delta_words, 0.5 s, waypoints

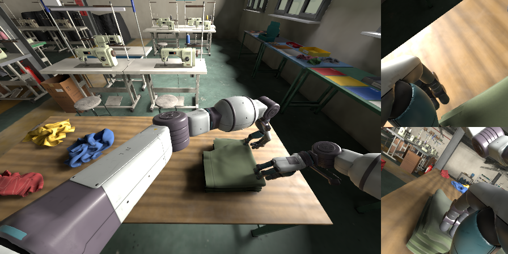R 354 599 264, -42 91 -1, -91 -42 0, 41, tips 22 28 154, 30 88 155, 6 89 155. L 349 599 454, -44 90 1, -90 -44 0, 41, tips 21 -27 153, 29 -89 154, 6 -89 154. Base. Head 0 45. Camera 1473, 0 71 71, 100 0 0

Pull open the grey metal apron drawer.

R right 19 up 4 tipright 3 close 1t500500500i500501500m500501500 L right 19 up 4 tipright 3 close 1t500500500i500499500m500500500 B500500500
